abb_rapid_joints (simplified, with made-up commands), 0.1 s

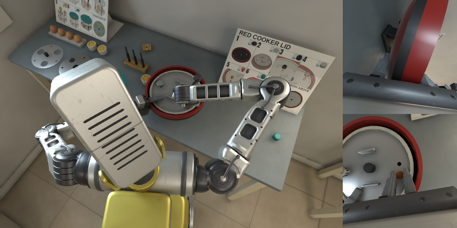R joints 109 36 -110 127 -111 85 113, 420 -140 144, 47 -17 -87, -34 -94 0, 16. L joints 40 47 -69 115 -137 14 101, 440 7 74, 48 -83 -29, 14 -25 96, 45. Torso joints 431. Base. Camera -82 -108 957, 46 5 -89, 6 -100 -3
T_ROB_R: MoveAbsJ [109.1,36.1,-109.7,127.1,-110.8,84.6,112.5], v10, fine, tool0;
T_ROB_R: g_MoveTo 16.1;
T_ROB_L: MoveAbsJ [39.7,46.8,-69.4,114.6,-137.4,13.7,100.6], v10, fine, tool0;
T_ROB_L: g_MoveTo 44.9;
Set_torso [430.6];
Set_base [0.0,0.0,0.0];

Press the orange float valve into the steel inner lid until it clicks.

T_ROB_R: MoveAbsJ [108.7,36.4,-110.0,126.1,-111.3,84.0,111.5], v40, fine, tool0;
T_ROB_R: g_MoveTo 0.0;
T_ROB_L: MoveAbsJ [40.0,46.8,-69.4,114.8,-137.4,14.6,100.6], v20, fine, tool0;
T_ROB_L: g_MoveTo 35.0;
Set_base [0.0,0.1,0.0];
